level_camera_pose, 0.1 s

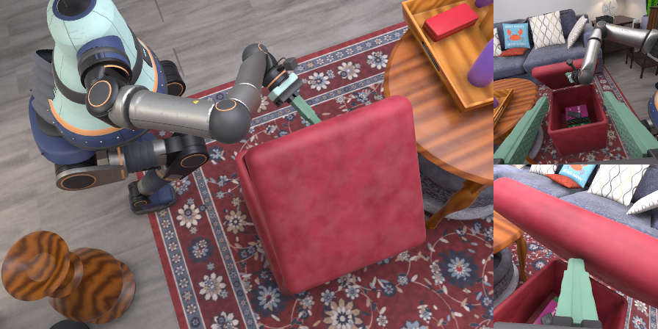R 116 937 527, 66 37 -65, -66 -12 -74, 0. L -93 688 969, 29 33 -90, -96 7 -28, 80. Camera 1641, -6 91 41, 100 7 0
R529734382566537435434488426000 L477672492529533410404507472080

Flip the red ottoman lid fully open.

R534726371565538435432490427001
